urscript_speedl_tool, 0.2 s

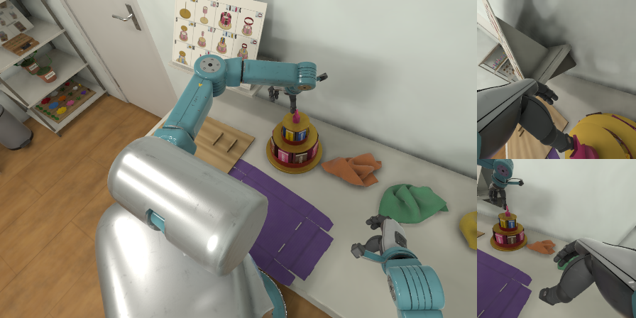R 231 697 217, -31 90 29, 67 0 74, 61, tips 15 9 124, 21 85 125, 4 85 125. L 83 751 744, 0 100 0, 60 -1 -80, 81, tips 13 2 124, 21 -94 125, 4 -95 125. Base. Camera 990, -10 83 56, 99 12 0

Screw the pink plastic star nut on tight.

speedl(in_tool([0.000, 0.000, 0.000, 0.00, 0.00, 0.00]), a=5) # right
rq_move(92) # right
set_thumb([0.000, 0.000, 0.000]) # right
set_index([0.000, 0.000, 0.000]) # right
set_middle([0.000, 0.000, 0.000]) # right
speedl(in_tool([0.051, 0.039, 0.006, -0.01, -0.02, -0.18]), a=5) # left
rq_move(43) # left
set_thumb([0.000, 0.000, 0.000]) # left
set_index([0.000, 0.000, 0.000]) # left
set_middle([0.000, 0.000, 0.000]) # left
set_base([0.000, 0.000, 0.00])
